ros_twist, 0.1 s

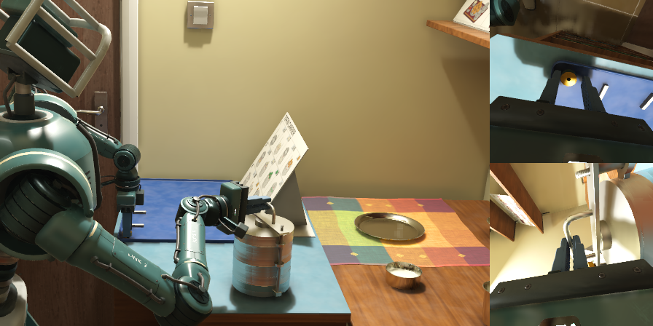R 550 132 214, 91 40 -7, -7 -2 -100, 7. L 262 457 25, 0 0 -100, 19 98 0, 36. Base. Camera 91 -1306 797, 26 92 -31, 97 -26 5

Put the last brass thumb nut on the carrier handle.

right_twist: {linear: {x: 0.000, y: 0.000, z: 0.000}, angular: {x: 0.00, y: 0.00, z: 0.00}}
right_gripper: {position: 0.000}
left_twist: {linear: {x: 0.001, y: 0.001, z: -0.014}, angular: {x: 0.00, y: 0.00, z: 0.00}}
left_gripper: {position: 0.036}
cmd_vel: {linear: {x: 0.000, y: 0.000}, angular: {z: 0.00}}
